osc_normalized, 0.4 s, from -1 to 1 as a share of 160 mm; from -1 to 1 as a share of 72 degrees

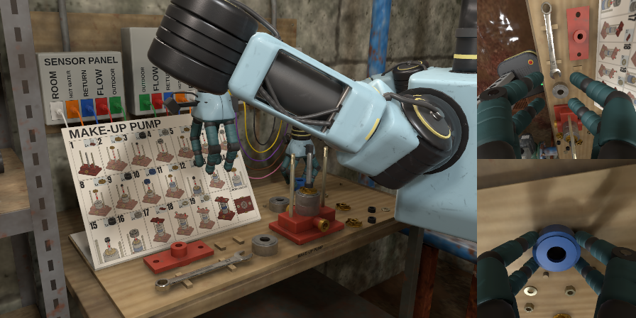R 549 -291 37, 0 0 -100, -36 -93 0, 40, tips 19 -27 130, 19 28 131, -19 29 131, -19 -29 131. L 424 212 236, 0 0 -100, 93 -37 0, 29, tips 19 23 131, 19 -23 131, -19 -23 131, -19 23 131. Base. Camera -110 757 464, 63 -73 -28, -76 -65 0

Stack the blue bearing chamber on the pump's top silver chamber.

[-0.009, 0.010, 0.075, 0.000, 0.000, 0.000, 0.57, 0.000, 0.000, 0.000, 0.000, 0.000, 0.000, 0.000, 0.000, 0.000, 0.000, 0.007, -0.001, 0.000, 0.000, 0.000, 0.000, 0.000, 0.000, 0.47, 0.000, 0.000, 0.000, 0.000, 0.000, 0.000, 0.000, 0.000, 0.000, 0.000, 0.000, 0.000, 0.000, 0.000, 0.000]
